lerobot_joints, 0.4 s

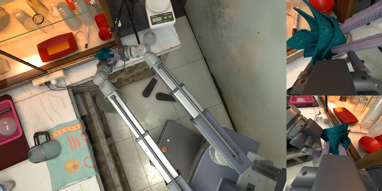R joints 26 151 143 52 -56 -67, 860 -399 133, 79 34 -51, 40 -92 0, 27. L joints -29 231 237 28 -61 -48, 867 -391 72, 23 -60 -77, -93 -36 0, 72. Torso joints 707. Camera 526 -165 1188, 5 -10 -99, -91 -42 0
{"right_j1.pos": 26.5, "right_j2.pos": 150.7, "right_j3.pos": 143.2, "right_j4.pos": 52.2, "right_j5.pos": -56.3, "right_j6.pos": -66.8, "right_grip.pos": 33, "left_j1.pos": -28.7, "left_j2.pos": 230.9, "left_j3.pos": 237.2, "left_j4.pos": 28.5, "left_j5.pos": -60.7, "left_j6.pos": -48.0, "left_grip.pos": 91, "t1.pos": 706.5}

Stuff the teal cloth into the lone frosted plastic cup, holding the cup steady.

{"right_j1.pos": 29.7, "right_j2.pos": 136.8, "right_j3.pos": 129.4, "right_j4.pos": 62.3, "right_j5.pos": -56.4, "right_j6.pos": -73.6, "right_grip.pos": 45, "left_j1.pos": -28.7, "left_j2.pos": 231.0, "left_j3.pos": 237.2, "left_j4.pos": 28.4, "left_j5.pos": -60.7, "left_j6.pos": -48.0, "left_grip.pos": 88, "t1.pos": 706.6}
